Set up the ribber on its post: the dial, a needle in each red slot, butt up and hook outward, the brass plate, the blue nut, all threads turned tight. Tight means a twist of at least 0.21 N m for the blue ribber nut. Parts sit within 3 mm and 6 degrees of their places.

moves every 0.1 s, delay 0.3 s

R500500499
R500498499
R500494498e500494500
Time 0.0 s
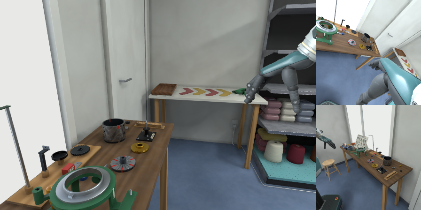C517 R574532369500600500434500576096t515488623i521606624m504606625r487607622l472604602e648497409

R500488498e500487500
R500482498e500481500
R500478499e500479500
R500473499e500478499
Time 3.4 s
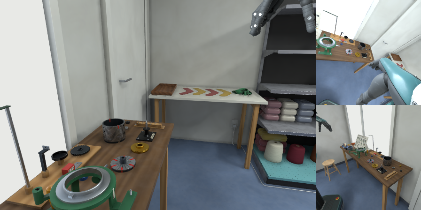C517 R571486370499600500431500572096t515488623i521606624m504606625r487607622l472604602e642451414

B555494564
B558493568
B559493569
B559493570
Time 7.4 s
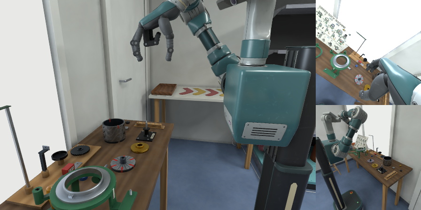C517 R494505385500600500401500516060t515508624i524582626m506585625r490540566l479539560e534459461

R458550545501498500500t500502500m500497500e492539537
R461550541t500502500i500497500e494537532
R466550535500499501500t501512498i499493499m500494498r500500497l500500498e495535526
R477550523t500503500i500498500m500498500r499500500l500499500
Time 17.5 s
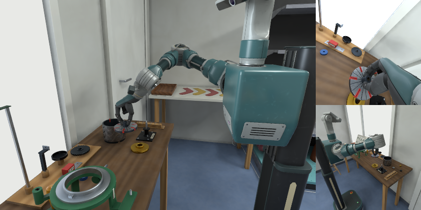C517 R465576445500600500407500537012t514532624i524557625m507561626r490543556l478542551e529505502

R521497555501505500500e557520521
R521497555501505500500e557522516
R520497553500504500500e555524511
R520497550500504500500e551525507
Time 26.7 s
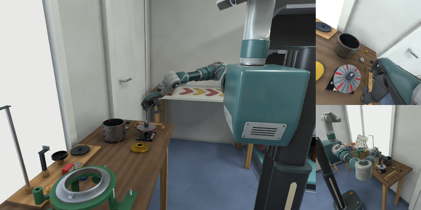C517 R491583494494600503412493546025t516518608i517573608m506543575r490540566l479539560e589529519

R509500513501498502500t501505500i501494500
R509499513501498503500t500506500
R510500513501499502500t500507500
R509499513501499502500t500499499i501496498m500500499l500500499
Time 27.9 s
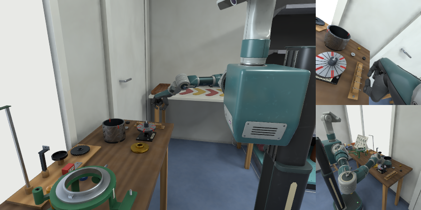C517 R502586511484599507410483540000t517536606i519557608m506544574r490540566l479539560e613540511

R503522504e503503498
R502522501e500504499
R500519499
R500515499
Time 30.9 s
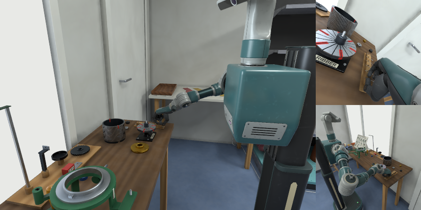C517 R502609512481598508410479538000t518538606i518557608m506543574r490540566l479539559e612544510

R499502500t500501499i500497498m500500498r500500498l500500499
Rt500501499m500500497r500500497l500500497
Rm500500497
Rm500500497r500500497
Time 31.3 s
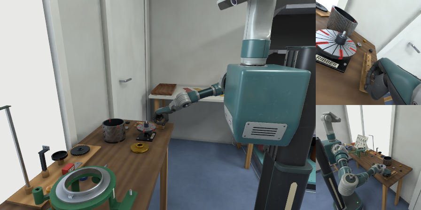C517 R502609512481598508410479538000t518541606i519554608m506544574r490540566l479539559e612544510

R500500499m500500497r500500497l501501498
R500495499m500500497l501501498
R500488499m500500497r500501498e505500498
R499476498e506498498
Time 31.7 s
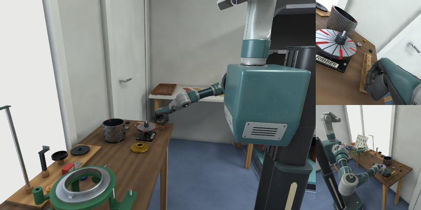C517 R502610512481598508410479538000t517540605i519553608m506544571r490540563l478539556e612544510

R497469495499500500500t501503499r499501498l500500499
R489469488499499498500e489483509
R480475479499497497500e473474516
R471485470499496495500e457472520
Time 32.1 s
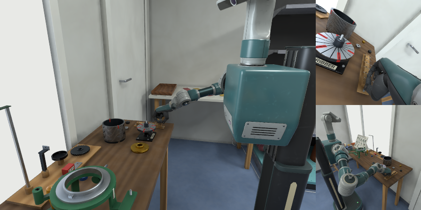C517 R502605513481598508410479538000t517540606i519553608m506544567r491541560l479540554e613544509

R468494467498496494500e448476518
R475499474498497496500e459483512
R487500485499498498500
R496499493
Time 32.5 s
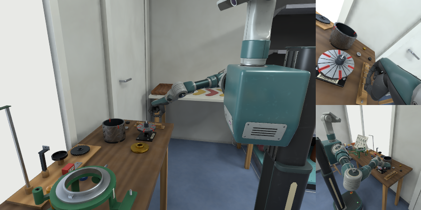C517 R495595505485599506408484536000t518540606i519553608m506544567r490541559l479540554e603535515

hold
hold
hold
hold
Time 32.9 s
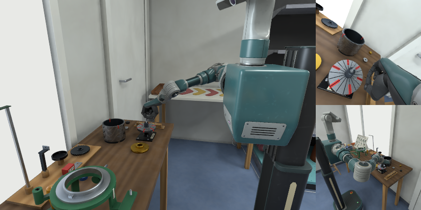C517 R487595498489599504406488533000t518540606i519553608m506544567r490541559l479540554e591530518

R501500499
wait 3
R500501496
R500503491
R499507485
R498510482500500499500
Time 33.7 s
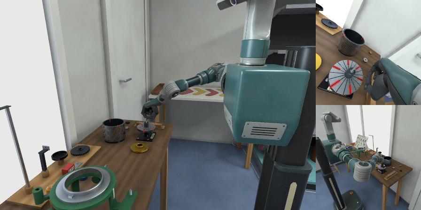C517 R487595498489599504406488533000t518540606i519553608m506544567r490541559l479540554e591530518

R499510485
R500507491
R501504496
hold
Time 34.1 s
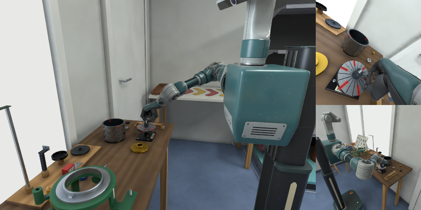C517 R486598492490599504406489533000t518540606i519553608m506544567r490541559l479540554e586529519

R501501499
hold
hold
R499500499
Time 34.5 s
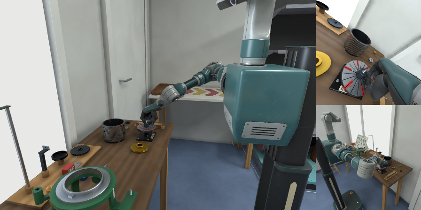C517 R486600491490599504406489533000t518540606i519553608m506544567r490541559l479540554e584529519

R498501499
R498501499
R500500499
R502499499
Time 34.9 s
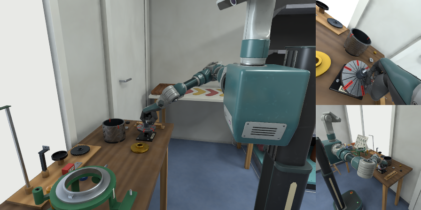C517 R486600491490599504406489533000t518540606i519553608m506544567r490541559l479540554e584529519

hold
R502500498
hold
R500500499
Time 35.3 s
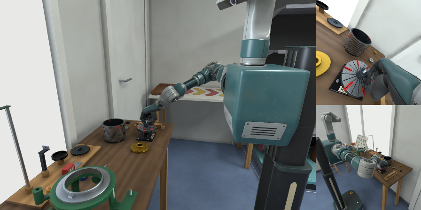C517 R486600491490599504406489533000t518540606i519553608m506544567r490541559l479540554e583529519

R499500499
hold
hold
R501501499
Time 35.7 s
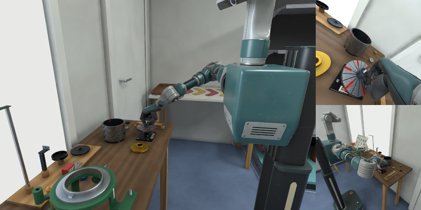C517 R486600491490599504406489533000t518541606i519553608m506544567r490541559l479540554e583529519

hold
R502501499
hold
R501501499
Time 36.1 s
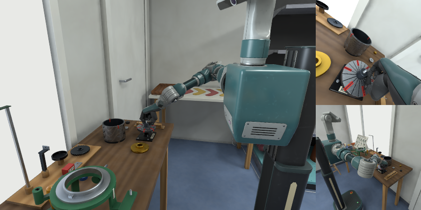C517 R486600491490599504406489533000t518541606i519553608m506544567r490541559l479540554e583529519

hold
hold
hold
hold
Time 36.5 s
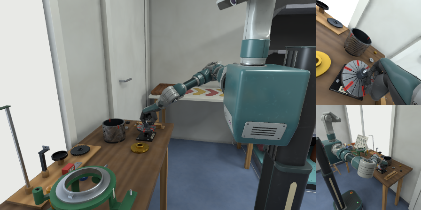C517 R486600491490599504406489533000t518541606i519553608m506544567r490541559l479540554e583529519

hold
Rt500501500i500499500
Rt500501500i500499500
Rt500499500i500501500
Rt500498500i500502500
Rt500497500i500503500
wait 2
Rt500498501
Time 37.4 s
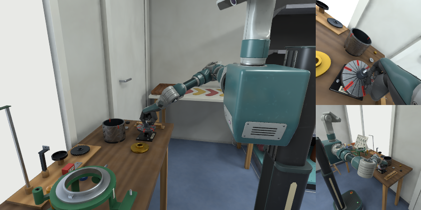C517 R486601491490599504406489533000t518540605i519554607m506544567r490541559l479540554e583529519

R501496498t500498501
R501490498t500497502i499501501
R502485501t500499501i499501500m500500502r500500501l500500501
R504485506501501501500r500499504l500500503
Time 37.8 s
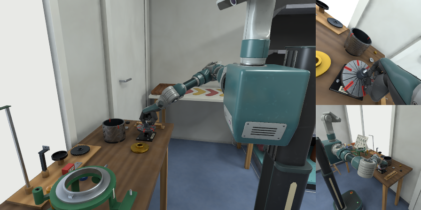C517 R486601491490599504406489533000t518539605i519556607m506544567r490541559l479540554e583529519

R510489518501502502500m500500502r500499505
R517495535501502503500m500500502r500499505l500500503
R523505547501503504500m500500502r500500502
R526516550502504504500m500500502r500500502l500500502
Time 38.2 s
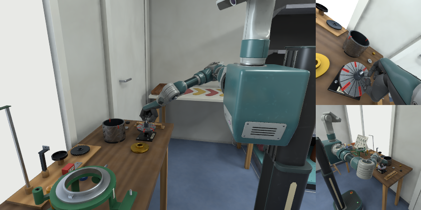C517 R487596492489599504406489533000t518537606i518557608m506543568r490541561l478540555e586529519

R521521541502503504500m500500502
R513520525501502502500m500500502
R506514511m500500502l501499501
R502507503m500500502
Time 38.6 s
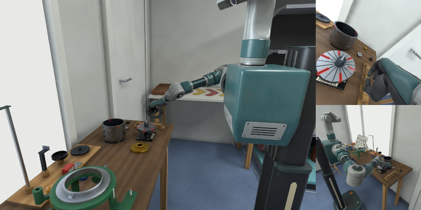C517 R495598510485599506409483537000t518537606i518557608m506543570r490540565l478540558e603532515

Rm500500502
hold
hold
hold
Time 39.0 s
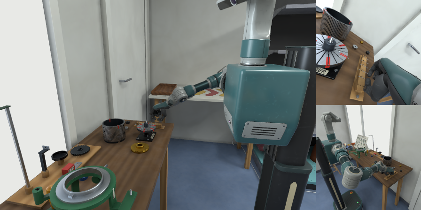C517 R499604517483598507410482539000t518537606i518557608m506543573r490540566l479539559e606532514

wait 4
R498502496500500501500
R495505494
R493509492
R493511493
R496511495
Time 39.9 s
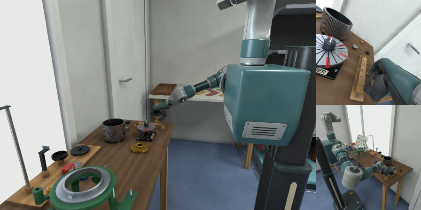C517 R498604516483598507410481539000t518537606i518557608m506543574r490540566l479539559e606532514

R499508497
hold
hold
Rt500499501
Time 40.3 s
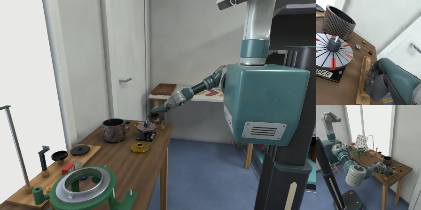C517 R495609514482598507410481538000t518537606i518557608m506543574r490540566l479539559e601532516

hold
Rt500498501
hold
hold
Rt500503501i501495500
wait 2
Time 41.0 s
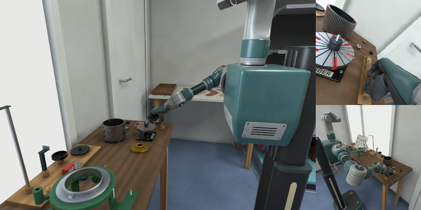C517 R495609514482598507410481539000t518538606i518557608m506543574r490540566l479539559e600532516

Rt500499500i499500500
R500501500t500501499i500498499m500500499r500500499l500500499
Ri500497498m500500497r500500497l500500497
Rt500502499
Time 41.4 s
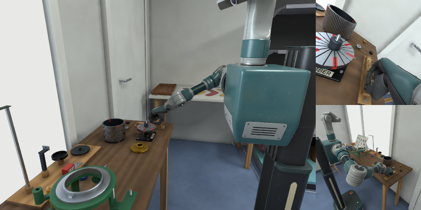C517 R496609514482598507410481539000t518540606i519554608m506543574r490540566l479539559e600532516

Rm500500497r500500497
Rm500500497r500500497l501501498
Rm500500497l501501498
Rm500500497r500501498l500501498
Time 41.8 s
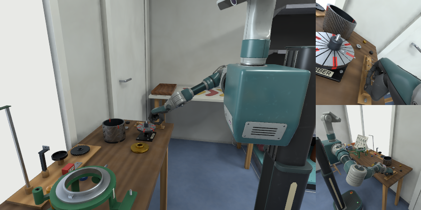C517 R496610514482598507410481539000t518540606i519553607m507543571r490540563l478539557e600532516

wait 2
R500494499m500501499r500501498
R500486499
R500475498500501500500e513505496
R501467495500504500500e513505496
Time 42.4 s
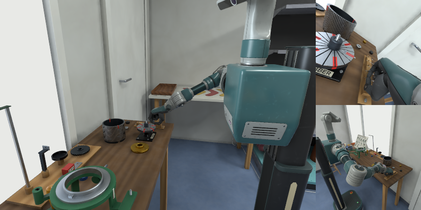C517 R496609514483598507410481539000t518540606i519553607m507543567r490541560l478541554e600532516

R502466485500514499500
R503473474499525498500
R502483464498537498500
R503493458498544498500
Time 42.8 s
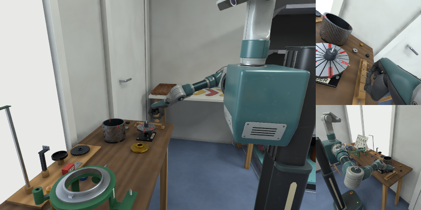C517 R496599513483598508412481543000t518540606i519553607m507544566r490541559l478541554e604533515

R503499457498546498500
R503502460498543498500
R503505470498532498500
R503507482499519499500
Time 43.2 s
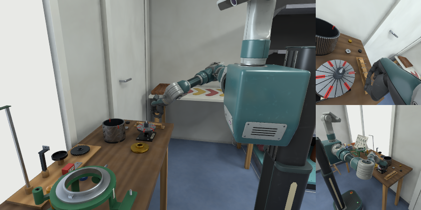C517 R497593499491599511445485582000t518540606i519553607m507544566r490541559l478541554e586529519

R503506492
hold
hold
hold
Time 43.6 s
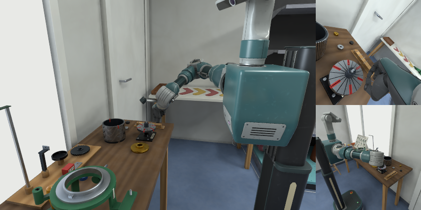C517 R498595488497599511481488597000t518540606i519553607m507544566r490541559l478541554e557525517

hold
R500499499500501500500
hold
hold
hold
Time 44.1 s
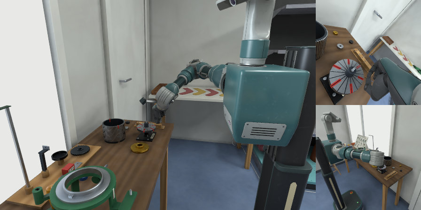C517 R498596488497599511481488598000t518540606i519553607m507544566r490541559l478541554e555525517

R497501498
R493502496
R487505494500499499500
R484507494
R487507495
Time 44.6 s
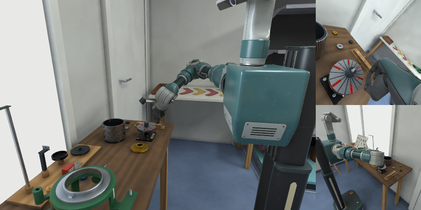C517 R498596488497599511482488598000t518540606i519553607m507544566r490541559l478541554e554525517

R494505497
R499502498
R501501499
R501501498
